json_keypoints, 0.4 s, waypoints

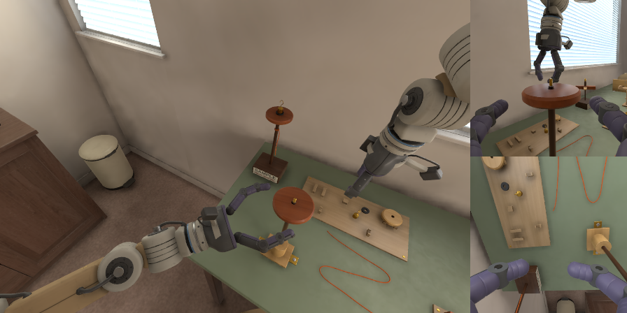R 334 -351 252, 15 1 -99, -60 80 -9, 40, tips 0 -29 131, 0 28 131. L 304 -145 259, 8 -99 14, -100 -8 0, 96, tips 0 56 146, 0 -56 147. Base. Head -12 46. Camera 98 -19 655, 68 -14 -72, -21 -98 0
{"right": {"points": [315.5, -352.0, 371.0, 351.9, -374.7, 255.0, 316.2, -327.3, 249.8], "thumb": [0.0, -28.7, 130.8], "index": [0.0, 27.5, 130.7]}, "left": {"points": [294.0, -26.9, 242.5, 246.4, -150.1, 259.5, 361.5, -140.5, 259.2], "thumb": [0.0, 56.1, 145.9], "index": [0.0, -56.1, 146.7]}, "base": [0.0, 0.0, 0.000], "head": [-0.210, 0.804]}

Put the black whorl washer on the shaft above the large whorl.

{"right": {"points": [340.7, -441.5, 305.2, 375.5, -456.8, 187.9, 327.4, -425.9, 183.6], "thumb": [0.0, -29.3, 132.0], "index": [0.0, 25.8, 130.5]}, "left": {"points": [296.5, -63.5, 247.3, 247.9, -186.9, 264.0, 365.2, -176.9, 263.7], "thumb": [0.0, 57.1, 145.6], "index": [0.0, -57.4, 146.1]}, "base": [0.1, 0.0, 0.000]}
